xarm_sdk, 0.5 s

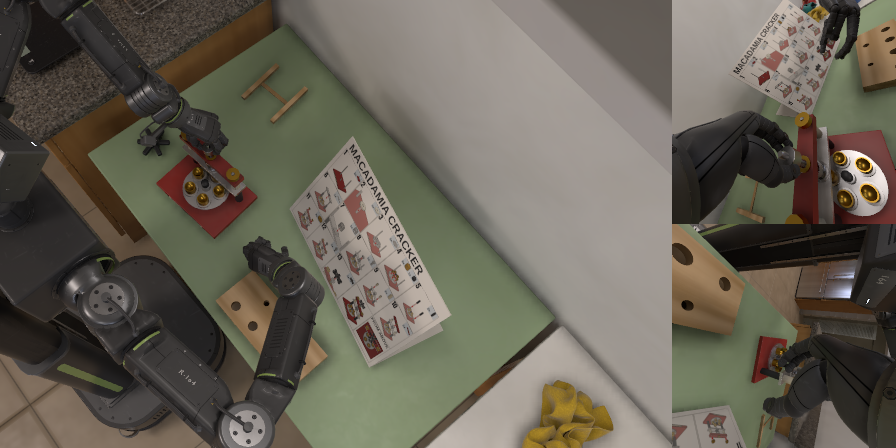R 381 -246 155, 58 41 -71, -66 74 -11, 44, tips 13 11 104, 20 67 106, 5 68 106, -8 34 55, -18 32 50. L 424 8 195, 0 1 -100, -64 77 1, 21, tips 13 -23 104, 20 -56 106, 5 -56 106, -8 -34 49, -18 -33 44. Base. Camera 155 -612 1550, 25 21 -94, 74 -67 4
right.set_servo_cartesian([381.1, -246.3, 155.2, -171.0, 44.3, -132.0])
right.set_gripper_position(468)
right.move_thumb(12.8, 10.7, 104.4)
right.move_index(20.0, 67.3, 105.7)
right.move_middle(4.9, 68.1, 105.7)
right.move_ring(-8.5, 33.8, 55.2)
right.move_little(-18.1, 32.5, 50.0)
left.set_servo_cartesian([423.6, 7.6, 194.5, 179.4, 0.1, -140.6])
left.set_gripper_position(220)
left.move_thumb(13.0, -22.6, 104.4)
left.move_index(19.6, -56.1, 105.6)
left.move_middle(4.7, -56.1, 105.5)
left.move_ring(-8.3, -33.6, 49.3)
left.move_little(-18.0, -33.4, 44.5)
base.move(0.0, 0.0, 0.0)

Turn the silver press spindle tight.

right.set_servo_cartesian([380.1, -246.9, 155.2, -170.9, 44.3, -132.0])
right.move_thumb(12.4, 11.3, 104.4)
right.move_middle(4.9, 68.2, 105.6)
right.move_ring(-8.5, 33.8, 54.5)
right.move_little(-17.9, 32.4, 50.1)
left.set_servo_cartesian([423.9, 6.5, 194.4, 180.0, 0.0, -170.0])
left.set_gripper_position(66)
left.move_thumb(13.9, -37.5, 99.7)
left.move_index(18.5, -47.9, 103.5)
left.move_middle(4.7, -47.5, 102.5)
left.move_ring(-8.3, -34.2, 48.3)
left.move_little(-18.0, -34.4, 43.2)
base.move(0.0, -0.1, 0.0)
